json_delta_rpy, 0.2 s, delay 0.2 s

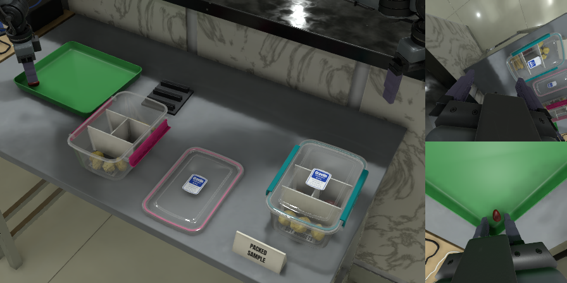R -247 -299 850, 0 1 -100, 100 3 0, 36. L 445 458 1100, 0 0 -100, 0 -100 0, 94. Base. Camera 1132 -232 1778, -68 25 -69, 34 94 1

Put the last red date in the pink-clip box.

{"right": {"position": {"x": -0.7, "y": -0.4, "z": -7.7}, "grip": 0.32}}
